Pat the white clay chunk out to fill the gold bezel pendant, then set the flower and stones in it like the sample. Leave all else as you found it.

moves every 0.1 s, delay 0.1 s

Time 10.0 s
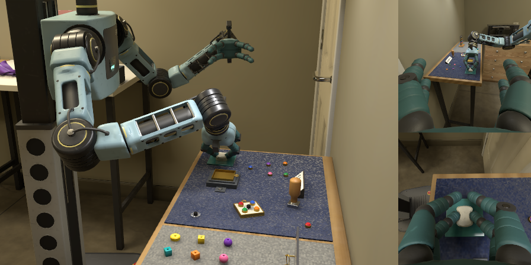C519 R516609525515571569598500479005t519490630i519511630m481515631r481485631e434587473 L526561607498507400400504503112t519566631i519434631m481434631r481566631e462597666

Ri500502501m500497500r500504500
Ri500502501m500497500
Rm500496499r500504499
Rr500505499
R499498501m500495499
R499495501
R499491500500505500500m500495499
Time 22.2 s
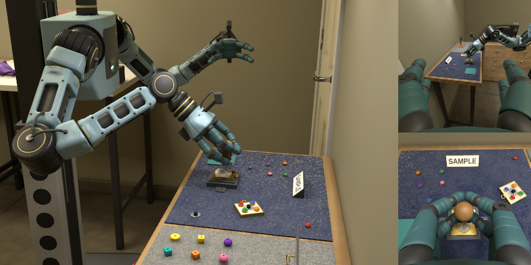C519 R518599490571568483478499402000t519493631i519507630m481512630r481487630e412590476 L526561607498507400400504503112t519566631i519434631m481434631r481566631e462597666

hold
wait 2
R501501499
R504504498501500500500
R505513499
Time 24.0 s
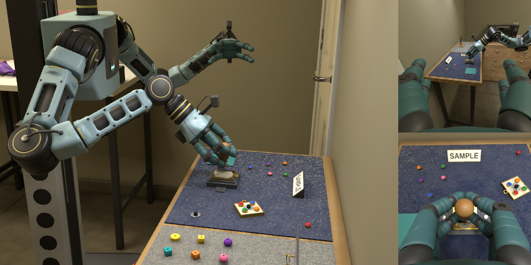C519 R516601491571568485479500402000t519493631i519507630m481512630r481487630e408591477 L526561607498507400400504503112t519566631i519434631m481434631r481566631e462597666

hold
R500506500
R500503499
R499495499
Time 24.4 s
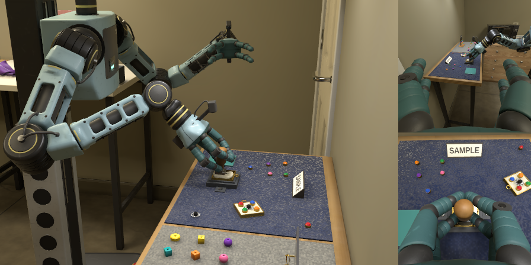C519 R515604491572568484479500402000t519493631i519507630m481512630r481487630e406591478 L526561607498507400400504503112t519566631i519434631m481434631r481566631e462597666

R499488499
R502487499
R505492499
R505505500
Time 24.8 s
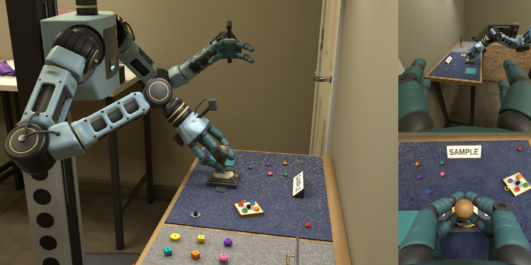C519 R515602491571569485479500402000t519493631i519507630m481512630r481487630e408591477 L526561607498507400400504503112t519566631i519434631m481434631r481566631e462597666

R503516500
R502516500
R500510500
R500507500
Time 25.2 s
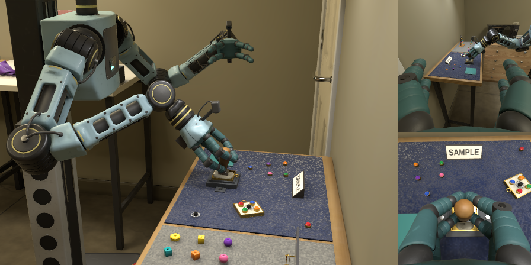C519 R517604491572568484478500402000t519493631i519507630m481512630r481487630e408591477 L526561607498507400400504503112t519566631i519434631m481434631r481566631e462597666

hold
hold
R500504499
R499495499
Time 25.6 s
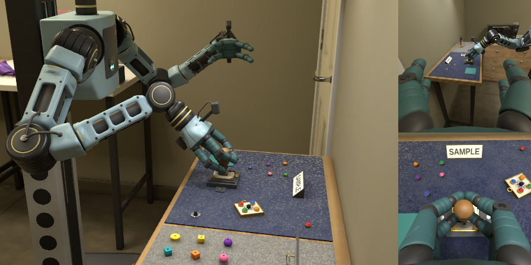C519 R517605491572568484479500402000t519493631i519507630m481511630r481487630e408591477 L526561607498507400400504503112t519566631i519434631m481434631r481566631e462597666

R499487499e504501498
R499486500
hold
hold
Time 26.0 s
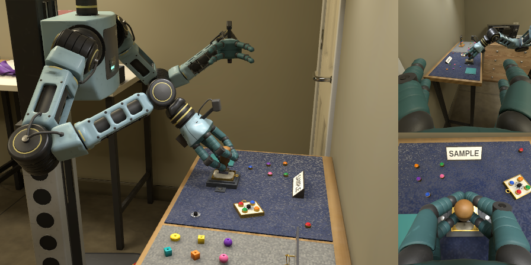C519 R517602491571569485479500402000t519493631i519507630m481512630r481487630e409591477 L526561606498507400400504503112t519566631i519434631m481434631r481566631e463597666

hold
hold
hold
hold
R495499505
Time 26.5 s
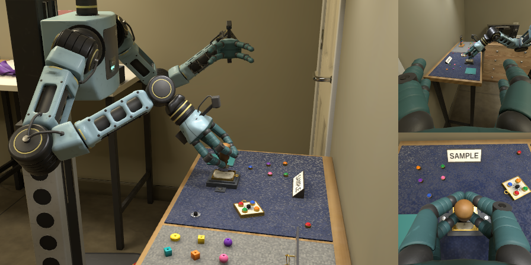C519 R517601491571568485479500402000t519493631i519507630m481512630r481487630e410591477 L526561607498507400400504503112t519566631i519434631m481434631r481566631e463597666

R492501509
R492509509
R495517506
R497515505
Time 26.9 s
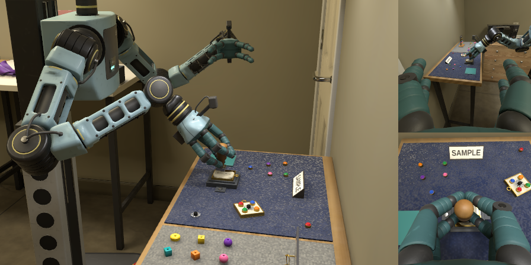C519 R515603493571568485478500402000t519493631i519507630m481512630r481487630e408591477 L526561607498507400400504503112t519566631i519434631m481434631r481566631e462597666

R497510505
hold
R498503502
R498494501
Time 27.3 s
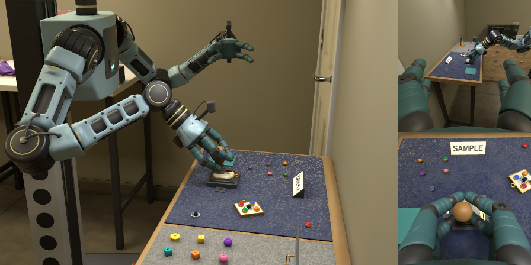C519 R515605494572568484479500402000t519493631i519507630m481511630r481487630e407592478 L526561607498507400400504503112t519566631i519434631m481434631r481566631e463597666

R498485499
R498485490
R498490483
R498505484 L498499501
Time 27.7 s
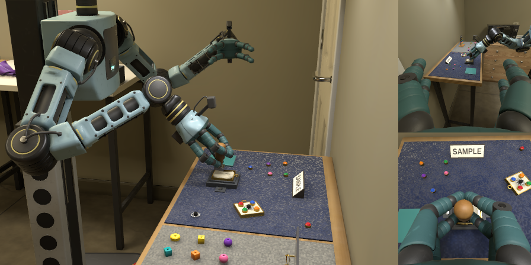C519 R514602493571568485479500402000t519493631i519507630m481511630r481487630e408591477 L526561607498507400400504503112t519566631i519434631m481434631r481566631e463598666

R499515490
R498516494
R496509496
R496505497
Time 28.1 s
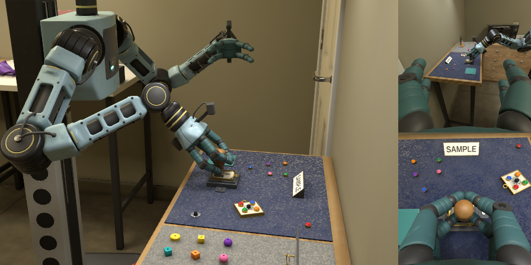C519 R514605489572568485479500402000t519493631i519507630m481511630r481487630e405591478 L526561607498507400400504503112t519566631i519434631m481434631r481566631e462597666

R497503498
R498494498
R499485499
R508485499
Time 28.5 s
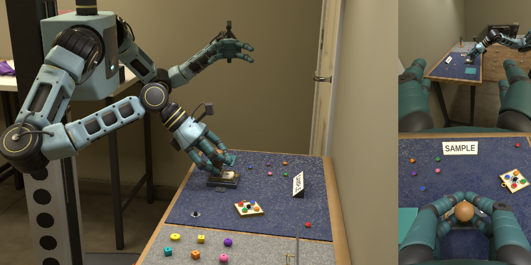C519 R513604489571568485478501402000t519493631i519507630m481511630r481487630e404591479 L526561607498507400400504503112t519566631i519434631m481434631r481566631e462597666

R516490500
R516505501
R510516501
R505516499
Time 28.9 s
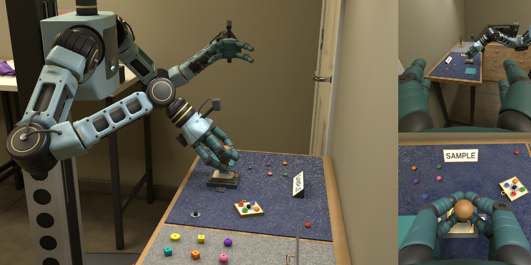C519 R518603488571569485478500402000t519493631i519507630m481511630r481487630e409590476 L526561607498507400400504503112t519566631i519434631m481434631r481566631e463597666

R503509496
hold
R502503496
R501494498
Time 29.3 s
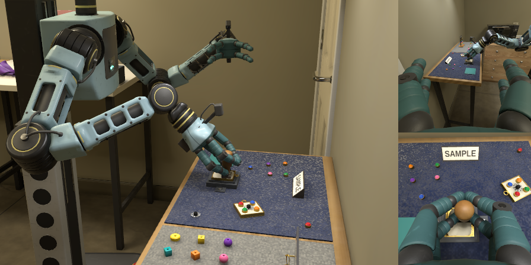C519 R519605488571568485479500402000t519493631i519507630m481511630r481487630e409590476 L525561607498507400400504503112t519566631i519434631m481434631r481566631e462597666

R500485500
R500485509e509500498
R499490518e509502500
R498504518e504505504
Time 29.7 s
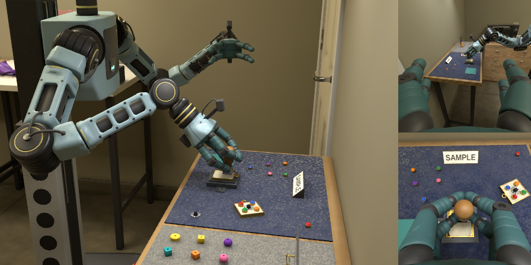C519 R519602489571569485479500402000t519493631i519507630m481511630r481487630e411590475 L526561606498507400400504503112t519566631i519434631m481434631r481566631e463597666

R499515512
R502516506
R504510504
R504505503500499500500
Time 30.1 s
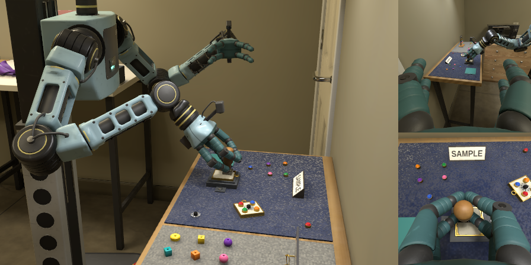C519 R519605492571568484478500402000t519493631i519507630m481511630r481487630e411591477 L526561607498507400400504503112t519566631i519434631m481434631r481566631e462597666

R503502502
R501494501
R500485501
R499484500
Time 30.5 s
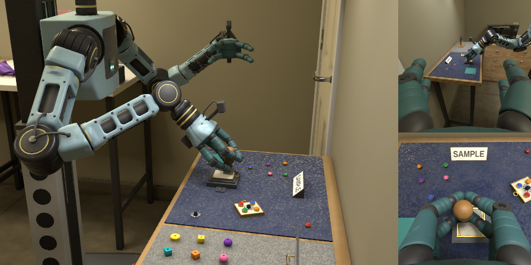C519 R520604493571568485479500402000t519493631i519507630m481511630r481487630e413591476 L526561607498507400400504503112t519566631i519434631m481434631r481566631e462597666

hold
hold
hold
hold
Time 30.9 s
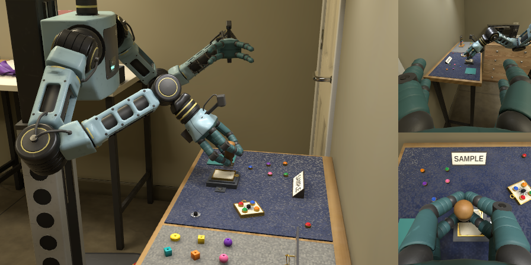C519 R520601493571568485479500402000t519493631i519507630m481511630r481487630e414590475 L526561607498507400400504503112t519566631i519434631m481434631r481566631e462597666

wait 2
R488499502
R479501503
R479510503
R487518502
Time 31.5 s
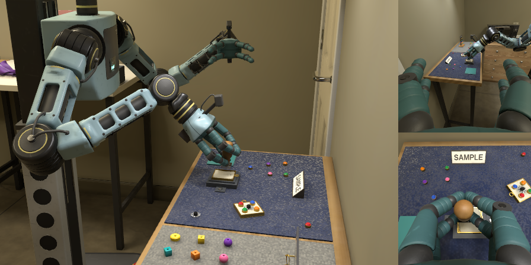C519 R518601493572568485479500402000t519493631i519507630m481511630r481487630e411590476 L526561607498507400400504503112t519566631i519434631m481434631r481566631e462597666

R495517502
R498510502
hold
R499502501
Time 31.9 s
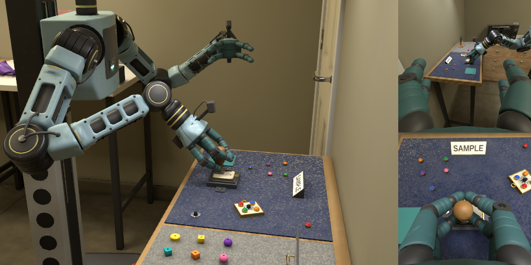C519 R515605494572568485479500402000t519493631i519507630m481511630r481487630e406591478 L526561607498507400400504503112t519566631i519434631m481434631r481566631e462597666

R499494500
R498487498
R497486489
R495491480
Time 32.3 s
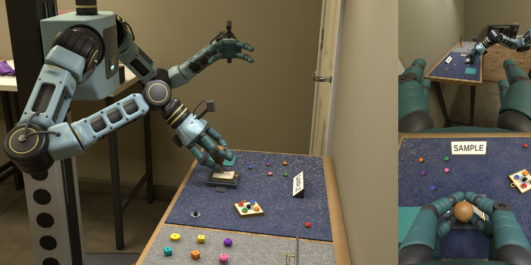C519 R514604494571568485479500402000t519493631i519507630m481511630r481487630e407591477 L526561607498507400400504503112t519566631i519434631m481434631r481566631e462597666

R496504482
R497514488
R498515495
hold
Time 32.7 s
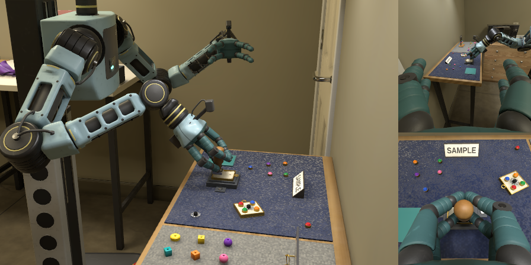C519 R513604489571568485479500402000t519493631i519507630m481511630r481487630e404590478 L526561607498507400400504503112t519566631i519434631m481434631r481566631e462597666

R498504499
R499502499
R499494499
R500487499
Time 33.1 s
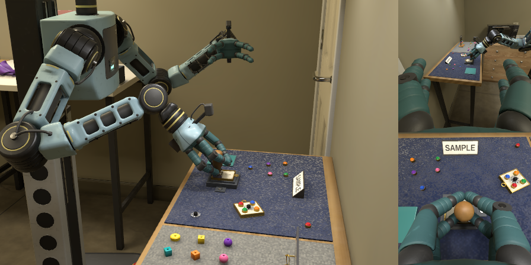C519 R513605488572568485479500402000t519493631i519507630m481511630r481487630e403590478 L526561607498507400400504503112t519566631i519434631m481434631r481566631e462597666

R509486498
R518491498
R518504499
R512514499
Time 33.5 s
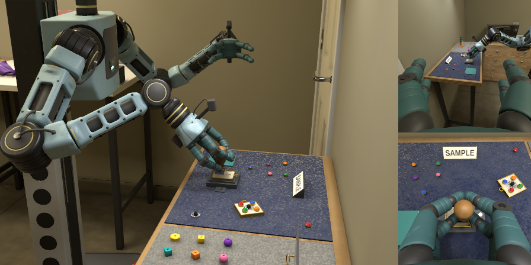C519 R515602488571568485479500402000t519493631i519507630m481511630r481487630e407589476 L526561607498507400400504503112t519566631i519434631m481434631r481566631e462597666

R505514499
R502508498
hold
R501502499
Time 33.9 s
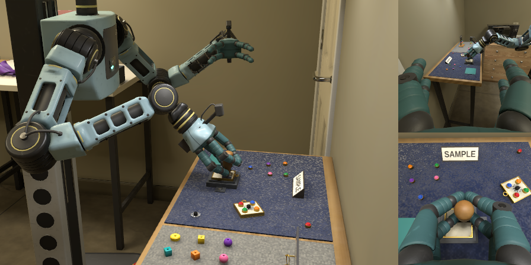C519 R519605487572568485479500402000t519493631i519507630m481511630r481487630e409589476 L526561607498507400400504503112t519566631i519434631m481434631r481566631e462597666

R500494499e503502501
R499487501e506501499
R500486511
R501491521
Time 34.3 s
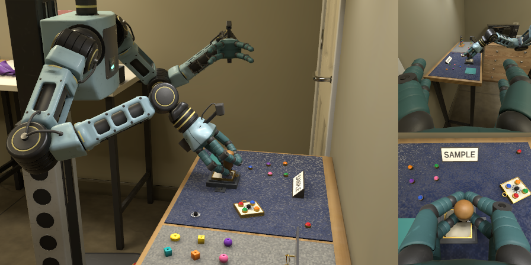C519 R519604487571569485479500402000t519493631i519507630m481511630r481487630e410590476 L526561607498507400400504503112t519566631i519434631m481434631r481566631e462597666

R501504520
R501513513
R501514506
R502509503
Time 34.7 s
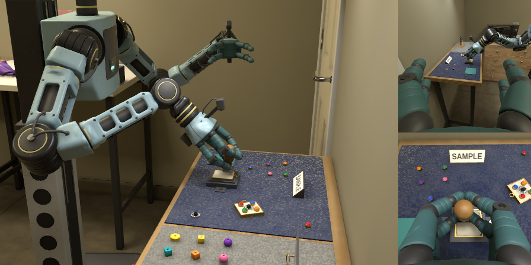C519 R520604492571568485479500402000t519493631i519507630m481511630r481487630e412590475 L526561607498507400400504503112t519566631i519434631m481434631r481566631e463598666

hold
R501502501
R500494500
R499487500
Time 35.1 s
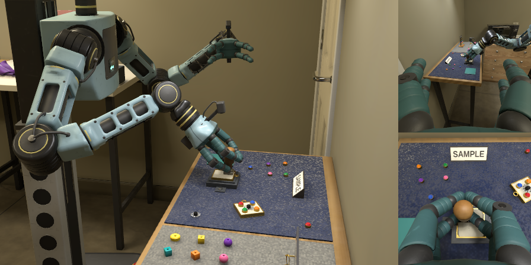C519 R520605493572568485479500402000t519493631i519507630m481511630r481487630e413590475 L526561607498507400400504503112t519566631i519434631m481434631r481566631e463597666

R499486500
hold
R498494501
hold
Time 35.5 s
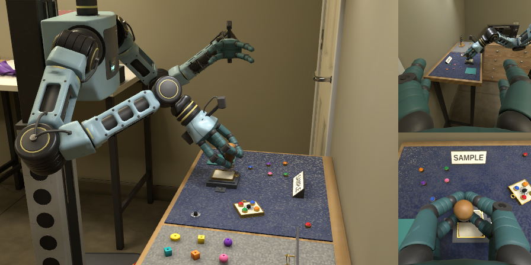C519 R520602493571568485479500402000t519493631i519507630m481511630r481487630e414590475 L526561607498507400400504503112t519566631i519434631m481434631r481566631e463598666

hold
hold
R505494494500502500500
R513489486500504500500
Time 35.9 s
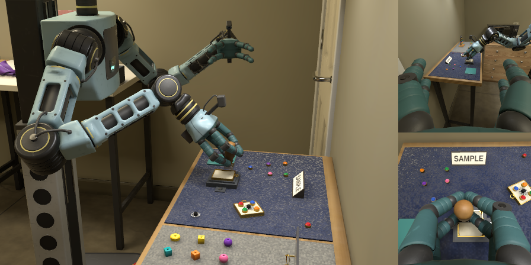C519 R520601493571568485479500402000t519493631i519507630m481511630r481487630e414590474 L526561607498507400400504503112t519566631i519434631m481434631r481566631e462598666

R525488475500506500500
R534492467500507500500
R540495460500508499500e534493495
R542497457500509499500e536494498
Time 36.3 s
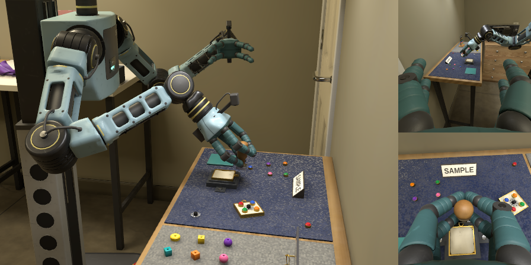C519 R529599485570569480473500404000t519493631i519507630m481511630r481487630e421588472 L526561607498507400400504503112t519566631i519434631m481434631r481566631e462598666

R543499456500509499500e537495501
R543502456500509500500e538495503
R542507458499509499500
R539513461499509499500
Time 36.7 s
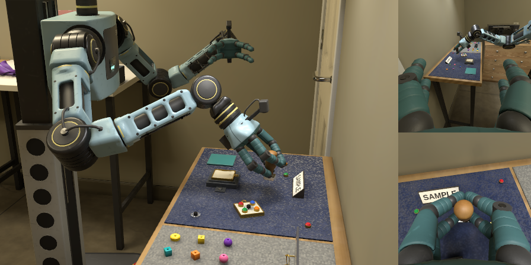C519 R543599470568569474463501407000t519493631i519507630m481511630r481487630e432586472 L526561607498507400400504502112t519566631i519434631m481434631r481566631e462598666

R529519471499507499500
R518522482499505499500
R508521492500503500500
R503516498500502500500
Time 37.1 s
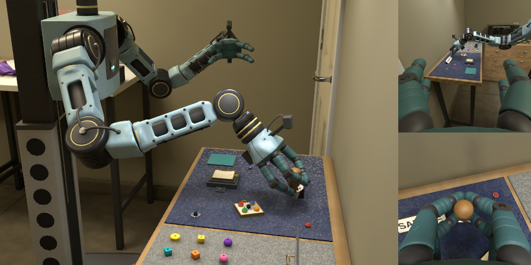C519 R552605460566568468456500410000t519493631i519507630m481511630r481487630e441586474 L526561607498507400400504503112t519566631i519434631m481434631r481566631e462598666

R500510500
R499505500
hold
R499501501
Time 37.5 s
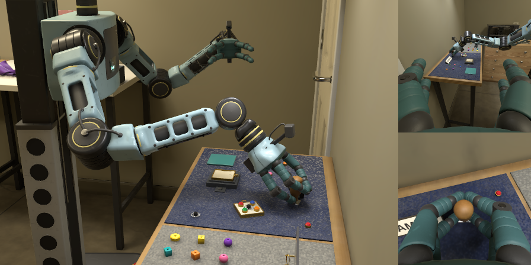C519 R553609460565569467455500411000t519493631i519507630m481511630r481487630e442587475 L526561607498507400400504503112t519566631i519434631m481434631r481566631e462598666

R499500501
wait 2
Ri500498499m500489495r500511495
Rt500501500i500499500m500496499r500504499
R499498501t500499500i500501500m500501500r500499500
Rt500497500i500503500m500503500r500497500
